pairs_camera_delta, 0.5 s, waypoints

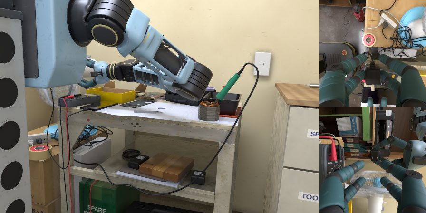R -312 -124 1066, -96 3 29, -9 -98 -18, 30, tips 19 -23 131, 19 23 131, -19 23 131, -19 -23 131. L -419 -138 1081, -21 94 27, 28 -20 94, 22, tips 18 19 131, 19 -19 131, -19 -20 131, -19 21 132. Base. Camera 841, 3 -98 -19

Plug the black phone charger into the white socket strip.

R: position x=-10 y=+3 z=+10 rotation rx=+0.9 ry=-0.8 rz=+6.9 grip=+1 thumb thumb_x=+0 thumb_y=+0 thumb_z=+0 index index_x=+0 index_y=+0 index_z=+0 middle middle_x=+0 middle_y=+0 middle_z=+0 ring ring_x=+0 ring_y=-1 ring_z=+0 | L: position x=+0 y=+0 z=+0 rotation rx=-0.2 ry=-0.8 rz=+0.4 grip=+1 thumb thumb_x=+0 thumb_y=+0 thumb_z=+0 index index_x=+0 index_y=+0 index_z=+0 middle middle_x=+0 middle_y=+16 middle_z=-6 ring ring_x=+0 ring_y=-17 ring_z=-6 | base forward=+0 left=+0 turn_left=+0.0
